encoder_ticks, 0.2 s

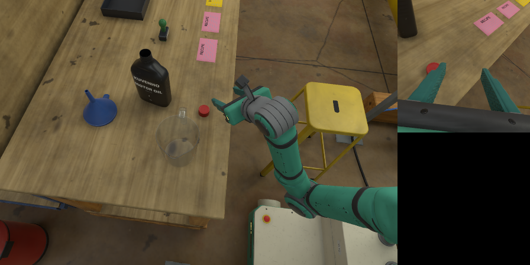R joints 79 11 -45 145 -14 -110 -172, 404 -364 953, 35 -64 -69, -79 -59 14, 70. Camera 456 83 1577, 3 -44 -90, -99 -12 3
2951,2174,1538,3696,1892,796,90,70

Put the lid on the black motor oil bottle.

3056,2209,1441,3693,1974,793,87,70
